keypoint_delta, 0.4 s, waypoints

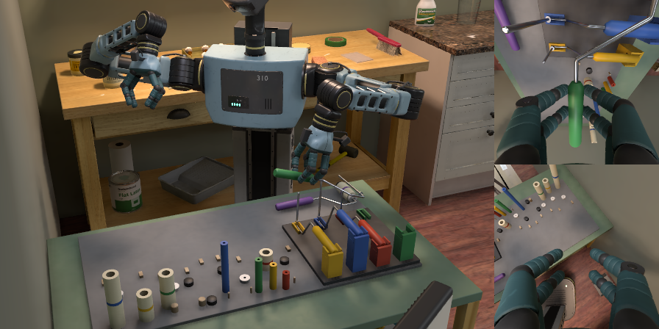R -302 609 1547, -12 85 -51, -97 0 24, 37, tips 19 -27 131, 19 27 131, -19 27 131, -19 -27 131. L 137 731 1332, -32 94 -16, 37 -3 -93, 17, tips 18 15 130, 19 -17 131, -19 -18 131, -19 15 130. Base. Camera 950, -1 46 89, 100 1 0

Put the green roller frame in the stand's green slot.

R500500500501500500501500500t500501500i500500500m500500500r500500500 L589512510452480501450469465t500490496i500517493m500519492r500483493 B500500500
